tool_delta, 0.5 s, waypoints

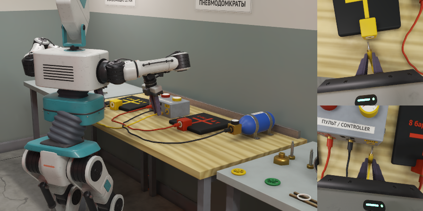R -7 664 2404, 21 97 15, 59 0 -81, 16. L -336 666 2571, 17 97 19, 74 0 -68, 16. Base. Camera 708, 0 25 97, 100 0 0

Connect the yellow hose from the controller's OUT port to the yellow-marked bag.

R512493502500500501484 L513507502500500500484 B500500500
